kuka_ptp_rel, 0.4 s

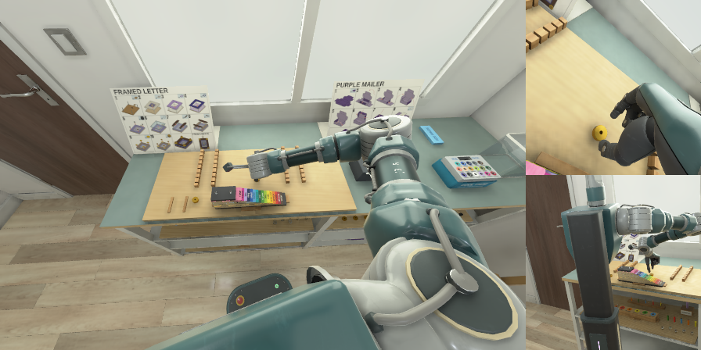R joints 72 43 -106 107 28 -70 100, 531 -129 846, 0 0 -100, 96 -26 -1, 23, tips 15 21 124, 15 73 125, 6 44 74, -10 40 66, -21 39 59. Torso joints 756. Base. Head -18 56. Camera 121 -26 1465, 53 -17 -83, -31 -95 0

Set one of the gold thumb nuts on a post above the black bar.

PTP_REL {A1 -0.76, A2 -0.27, A3 -0.07, A4 -0.81, A5 -0.67, A6 0.55, A7 0.21}
